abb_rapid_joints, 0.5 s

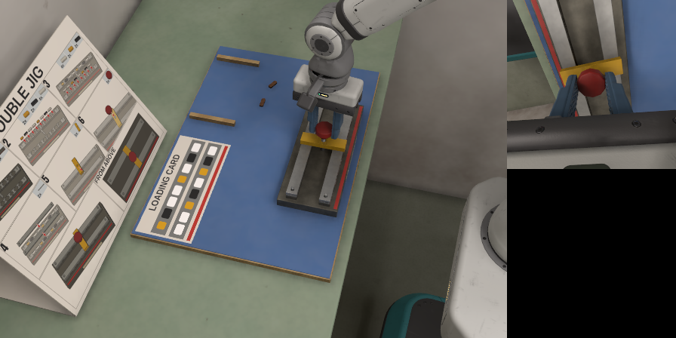R joints 11 12 126 0 42 -97, 448 -78 90, 1 0 -100, 100 -7 1, 32. Torso joints 429. Camera 269 738 991, 23 -59 -77, -94 -33 -3
MoveAbsJ [11.2,11.6,126.3,-0.3,41.7,-97.1], vmax, fine, tool0;
g_MoveTo 31.9;
Set_torso [429.0];

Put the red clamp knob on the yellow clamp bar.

MoveAbsJ [11.2,12.2,126.6,-0.3,40.9,-97.0], vmax, fine, tool0;
g_MoveTo 0.0;
